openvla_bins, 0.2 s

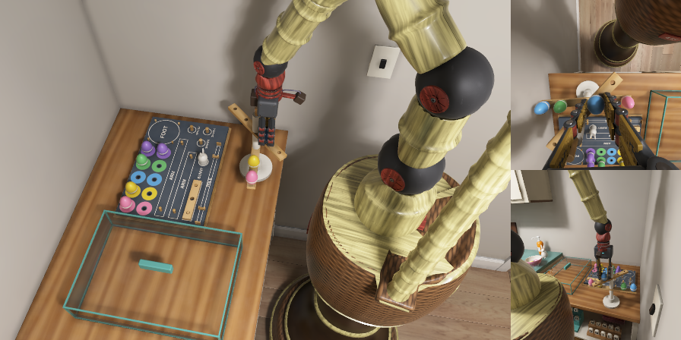R 34 -103 1283, -1 56 83, -13 82 -56, 34. Base. Camera 1236, 1 -56 -83

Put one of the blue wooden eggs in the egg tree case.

128 120 116 128 128 128 46 128 128 128
